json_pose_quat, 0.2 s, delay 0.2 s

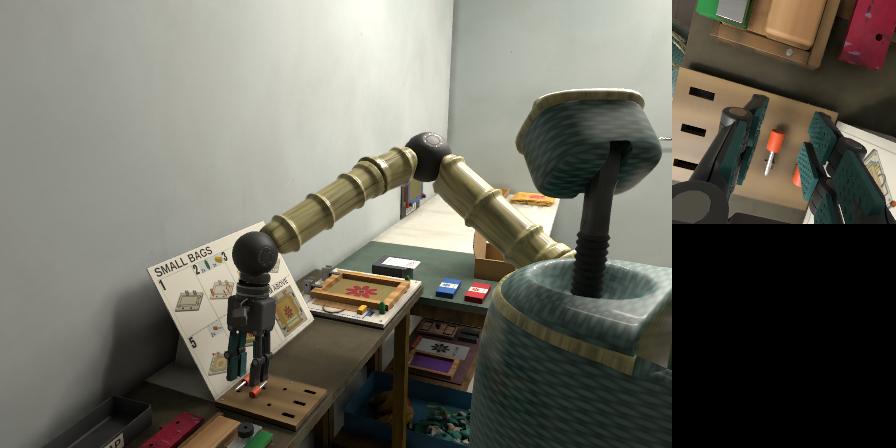R 570 249 61, -7 19 -98, 95 31 -1, 39. Camera -181 784 595, 67 -70 -25, -72 -69 -1
{"arm": {"position": [0.570, 0.249, 0.061], "rotation": [0.084, -0.585, -0.805, -0.056], "gripper": 0.039}}

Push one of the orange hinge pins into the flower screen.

{"arm": {"position": [0.569, 0.249, 0.028], "rotation": [0.084, -0.581, -0.807, -0.056], "gripper": 0.028}}
